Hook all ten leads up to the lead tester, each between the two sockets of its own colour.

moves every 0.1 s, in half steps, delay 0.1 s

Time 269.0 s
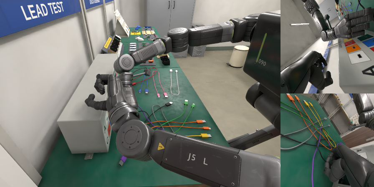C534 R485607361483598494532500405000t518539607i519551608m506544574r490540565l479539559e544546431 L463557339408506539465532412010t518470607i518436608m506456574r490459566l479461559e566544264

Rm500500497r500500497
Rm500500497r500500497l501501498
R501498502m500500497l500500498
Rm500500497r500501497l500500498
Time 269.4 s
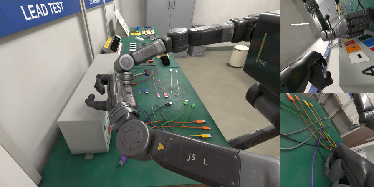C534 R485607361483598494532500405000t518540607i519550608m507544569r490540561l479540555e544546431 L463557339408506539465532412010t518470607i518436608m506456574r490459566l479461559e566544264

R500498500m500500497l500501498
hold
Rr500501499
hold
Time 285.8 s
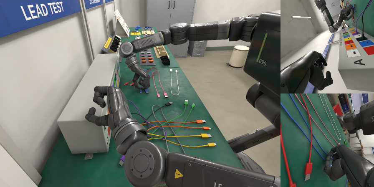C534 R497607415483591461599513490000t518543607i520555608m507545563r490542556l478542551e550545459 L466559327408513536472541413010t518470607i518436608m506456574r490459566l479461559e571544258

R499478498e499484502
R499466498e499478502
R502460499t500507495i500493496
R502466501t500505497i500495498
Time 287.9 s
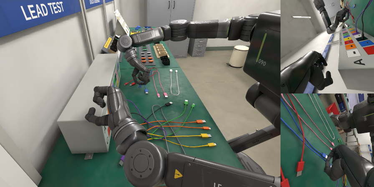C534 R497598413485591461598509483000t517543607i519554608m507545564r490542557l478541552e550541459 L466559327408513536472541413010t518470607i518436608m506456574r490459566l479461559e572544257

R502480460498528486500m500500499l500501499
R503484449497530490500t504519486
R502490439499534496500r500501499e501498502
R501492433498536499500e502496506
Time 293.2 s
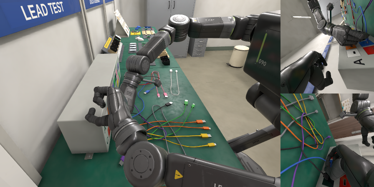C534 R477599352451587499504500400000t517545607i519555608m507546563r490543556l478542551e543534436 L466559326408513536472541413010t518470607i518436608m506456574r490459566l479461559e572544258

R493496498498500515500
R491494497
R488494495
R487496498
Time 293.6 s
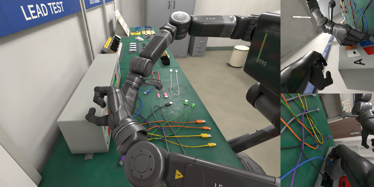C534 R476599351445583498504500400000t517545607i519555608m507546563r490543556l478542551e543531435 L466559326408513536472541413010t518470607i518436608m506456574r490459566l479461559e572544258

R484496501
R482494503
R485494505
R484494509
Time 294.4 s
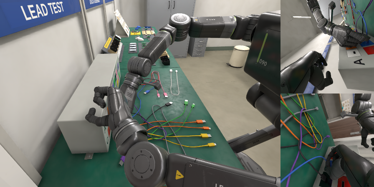C534 R475599351445584498504500400000t517546607i519556608m507546563r490543556l478542551e543533434 L466559326408513536472541413010t518470607i518436608m506456574r490459566l479461559e571544258

R487498506
hold
R487498506
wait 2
R496498501t506525476i507473478m500499501 Li500501500
R502498499t503512489i503485490m500499505r499500503l500500502 Lt500495498i501505498m500500499r500500499
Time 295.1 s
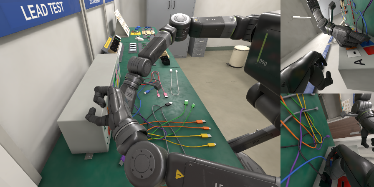C534 R475599351445583498504500400000t517546607i519556608m507545563r490543556l478542551e543533434 L466559326408513536472541413010t518470607i518436608m506456574r490459566l479461559e571544258

R504496499t501493499i500502498m500498508r500496506l501497505 Lt500498500i500502500m500500501r500500501
R502494501t500485500i499509500m500500506r500497508l501497507 Lt500496498i500504498m500500499r499500500
R507484502t500483501i498511501m499500506e499482498 Lt501491496i502509496m500500497r500500497l500499498
R516474504t500489501m499500505r500500504l500500504 L506496505t500501500i500501500m500500501r500501500l501500500
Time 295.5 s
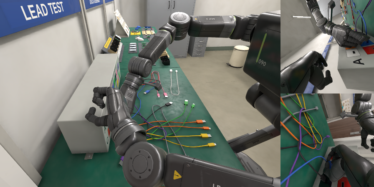C534 R475599350444583498504500400001t518536606i518560607m507544570r490540563l479539557e543531434 L465560326408513536472541413003t518466605i518439606m506457573r490460566l479461559e571544258

R530466510t500497500i499502500m500500502 L519502515494506500500t499503502i499497502m500500502r500500501
R542468521501500498500m500500501 L534508529489514497500t499505503l500500501
R546466549501500496500i500499500 L549512546482522497500l500500501
R544462577500500494500e522462579 L559516557480526496500
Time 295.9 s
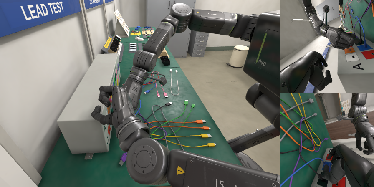C534 R481593353445583498504500400010t518529607i517565608m506544574r490540566l479539560e544523437 L470561330410516541467537413005t517467606i518439607m506457574r490460566l479461559e572543257

R540456599500500494500e532466599 L565520564475530495500
R540454605500500494500e537478602 L566520566475530493500
R540454605500500494500e544488604 L565520564475530493500
R538454605500500494500e552490601 L567522561475530495500
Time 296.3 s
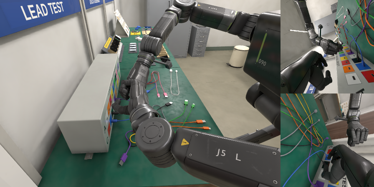C534 R489585371448585498503500400010t518529606i517565608m506544574r490540566l479539560e550516455 L482566343420526554451525416005t517468606i518439607m506456574r490460566l479461560e571536257

R538454605500500494500e556494596 L567520561475532495500
R538454605500500494500e561500592 L567520563475530495500
R541454607500500494500e565508589 L567520563475530493500
R539452607502498493500e568508580 L567520563475530493500e484474524
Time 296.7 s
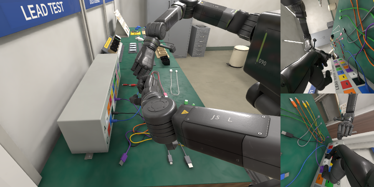C534 R496576392451587498503500400010t518529606i517565608m506544574r490540566l479539560e561514475 L496571355434539564435513425005t517468606i518439607m506456574r490460566l479461560e568528261

R538454605502498491500e570510573 L565520562475530493500e470456547
R538452604e572510566 L565522562477530494500e467446558
R540454603500500494500e574512559 L565520562477530494500e470446561
R540454603500500494500e574512553 L567520561475530495500
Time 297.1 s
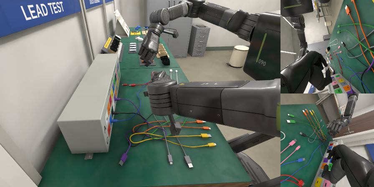C534 R504567413455589498504500400010t518529606i517565608m506544574r490540566l479539560e575516490 L509576368449552569421505438005t517468606i518439607m506456574r490460566l479461560e563519269

R535456596500500494500 L566520559475530495500
R530460585502500493500 L566520559475530495500
R524470566 L566522559475530495500
R518478545501500496500 L566520559477530494500
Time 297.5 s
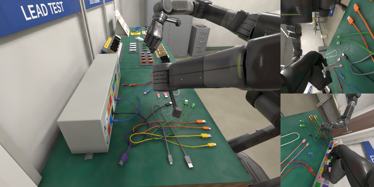C534 R510559432458591498504500400010t518529606i517565608m506544574r490540566l479539560e589519499 L523581381466566567410498456005t517468606i518439607m506456574r490460566l479461560e557511283

R511486524 L566520559477530494500
Re505500503 L566520559475530493500e479502582
L569522561475530495500e478522578
L566522559475530495500e480534571
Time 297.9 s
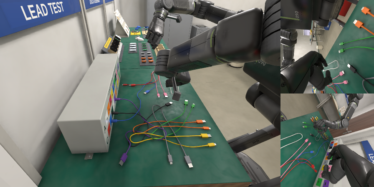C534 R512557437460591498504500400010t518529606i517565608m506544574r490540566l479539560e593520501 L537586393482578561403497476005t517468606i518439607m506456574r490460566l479461560e553508299

L569522561475530495500e484530584
L566520559477530494500e490526591
L563520556477528494500e494532590
L555516550480524496500e497540578
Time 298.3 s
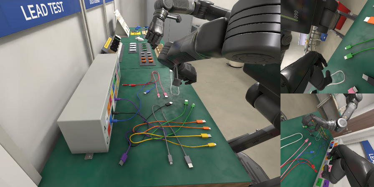C534 R512557436460591498504500400010t518529606i517565608m506544574r490540566l479539560e592520501 L550591405497587549400498497005t517468606i518439607m506456574r490460566l479461560e549514315

L543512537485518498500e498540561
L531508526491512498500e500532542
L516504512496506499500e501518523
Le500510513
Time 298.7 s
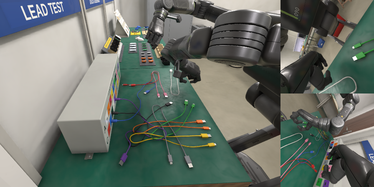C534 R512557436460591498504500400010t518529606i517565608m506544574r490540566l479539560e592520501 L558594412504591540400500509005t517468606i518439607m506456574r490460566l479461560e549521328

hold
hold
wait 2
R501496498 L503498497
R501496496
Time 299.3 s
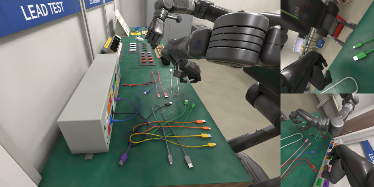C534 R512557436460591498504500400010t518529606i517565608m506544574r490540566l479539560e592520501 L558594412504592540400500509005t517468606i518439607m506456574r490460566l479461560e549522329

hold
hold
L501498498
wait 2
B500494500
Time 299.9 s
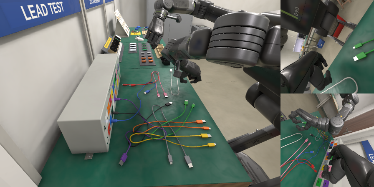C534 R512557436460591498504500400010t518529606i517565608m506544574r490540566l479539560e592520501 L558594412504592540400500509005t517468606i518439607m506456574r490460566l479461560e549522328

B500485500
B500474500
B500464500
B500455500
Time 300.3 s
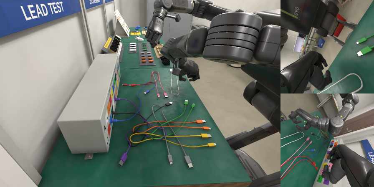C534 R512557443460591499504500400010t518529606i517565608m506544574r490540566l479539560e592520507 L558594419504591541400500509005t517468606i518439607m506456574r490460566l479461560e549522334

B500449501
B500447501
B500446500
B500447500
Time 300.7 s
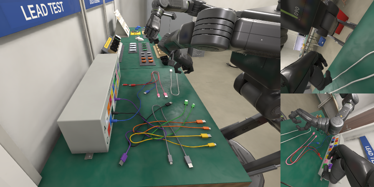C534 R511557466460591498504500400010t518529606i517565608m506544574r490540566l479539560e591520528 L557594442504592540400500509005t517468606i518439607m506456574r490460566l479461560e548522355

B500450500
B500455501
B501463500
B501472500
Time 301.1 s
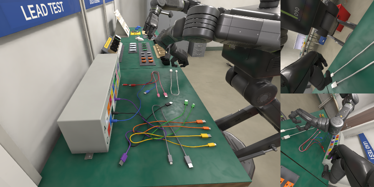C534 R510557487460591498504500400010t518529606i517565608m506544574r490540566l479539560e590520549 L556594462504592540400500509005t517468606i518439607m506456574r490460566l479461560e547522376

B500482500
hold
hold
hold
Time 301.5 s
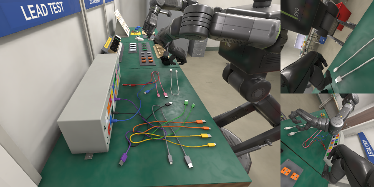C534 R509557493460591498504500400010t518529606i517565608m506544574r490540566l479539560e589520558 L556594469504592540400500509005t517468606i518439607m506456574r490460566l479461560e546521384

hold
hold
hold
hold
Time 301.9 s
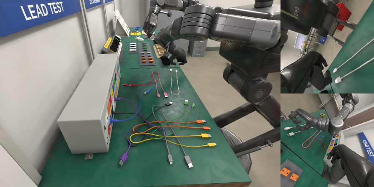C534 R509557492460591498504500400010t518529606i517565608m506544574r490540566l479539560e589520557 L556594468504592540400500509005t517468606i518439607m506456574r490460566l479461560e547522385

hold
hold
hold
hold
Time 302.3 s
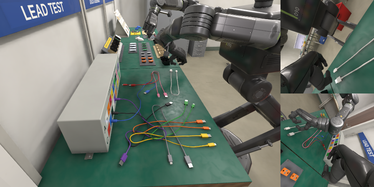C534 R509557492460591498504500400010t518529606i517565608m506544574r490540566l479539560e589520557 L556594468504591540400500509005t517468606i518439607m506456574r490460566l479461560e546522385

L504522499500504500500e497526505
L505544496500508500500e495552506
L507554496500510500500e495566506
L505546496500508500500e499558504
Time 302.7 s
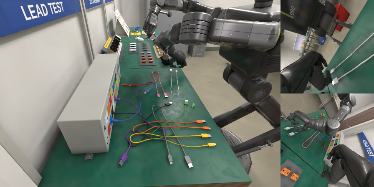C534 R509557492460591498504500400010t518529606i517565608m506544574r490540566l479539560e589520557 L556600468505592540401500512005t517468606i518439607m506456574r490460566l479461560e546526385

L505536496500506500500e501548502
L504524499e501534504
L503520497e501528502
L501516498e502524499
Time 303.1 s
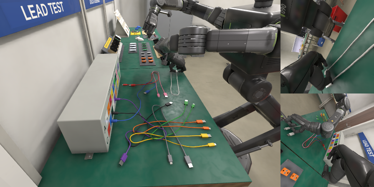C534 R509557492460591498504500400010t518529606i517565608m506544574r490540566l479539560e589520557 L557607468507592540401501515005t517468606i518439607m506456574r490460566l479461560e546536385

L501508498
L501506498
hold
Li500499501
Lt501501501
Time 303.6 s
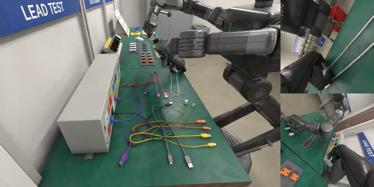C534 R509557492460591498504500400010t518529606i517565608m506544574r490540566l479539560e589520557 L557608468507591540401501515005t517467606i518438607m506456574r490460566l479461560e546539385

Li500499502
hold
Lt500496501i500504502
L502506499i500504501e501514502
Le501516502
Lt501498500i501504501
Li501504501
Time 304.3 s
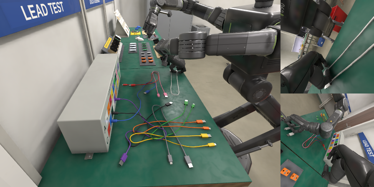C534 R510557492460591498504500400010t518529606i517565608m506544574r490540566l479539560e589520557 L557608468507592540401501515000t517464606i518441607m506457574r490460566l479461560e546540385

L499506498t500499500i500504501
Lt500498500i500504501
Lt500498500i500504501
Lt500497500
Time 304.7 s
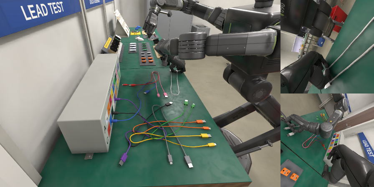C534 R510557492460591498504500400010t518529606i517565608m506544574r490540566l479539560e589520557 L557608468507592540401501515000t517462606i519445607m506457574r490460566l479461560e546540385

Lt500497500i500504500
Lt500496500
Li500504500
Lt500496500
